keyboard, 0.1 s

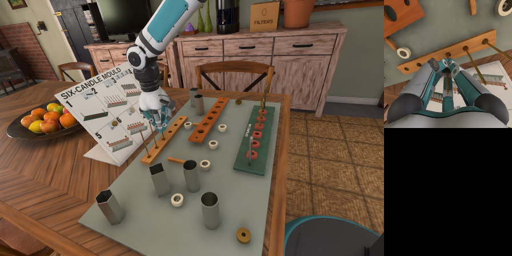R -160 369 575, 0 100 0, -99 0 16, 1, tips 0 -9 148, 8 -2 151, 4 7 151, -5 6 151, -8 -2 150. Base. Camera 455, -7 56 83, 99 12 0

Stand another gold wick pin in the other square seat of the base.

> r1 x1
